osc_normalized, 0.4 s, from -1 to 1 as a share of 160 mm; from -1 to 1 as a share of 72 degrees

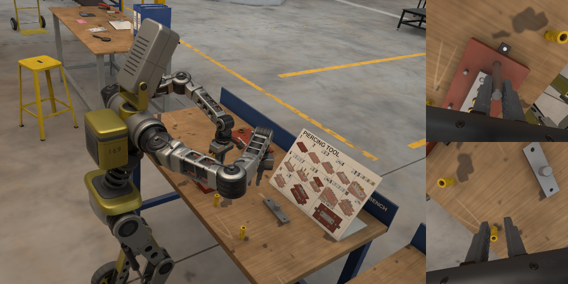R 375 -360 191, 0 0 -100, 87 -50 0, 22. L 384 -128 122, 0 1 -100, -97 -24 0, 15. Base. Camera -464 -1156 1032, 53 68 -51, 82 -56 10

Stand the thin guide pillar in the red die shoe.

[0.000, 0.000, 0.000, 0.000, 0.000, 0.000, 0.60, 0.000, 0.001, -0.052, 0.000, 0.000, 0.000, 1.00, 0.000, 0.000, 0.000]
